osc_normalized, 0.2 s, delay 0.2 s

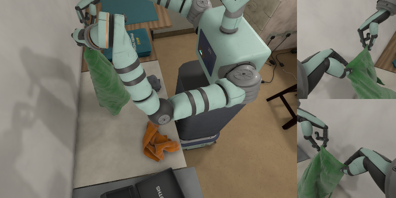R 575 -58 1291, 14 43 -89, 95 21 25, 0, tips 12 32 105, 14 44 106, 5 38 53. L 574 46 1291, 15 -40 -90, -87 39 -32, 0, tips 13 -33 103, 14 -45 104, 6 -38 53. Base. Camera 426 501 1648, -4 -51 -86, -98 17 -5

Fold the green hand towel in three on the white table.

[0.000, 0.000, 0.000, 0.000, 0.000, 0.000, 1.00, 0.000, 0.000, 0.000, 0.000, 0.000, 0.000, 0.000, 0.000, 0.000, 0.000, -0.006, 0.000, -0.001, 0.004, 0.007, 0.99, 0.000, 0.000, 0.000, 0.000, 0.000, 0.000, 0.000, 0.000, 0.000, 0.000, 0.000, 0.000]
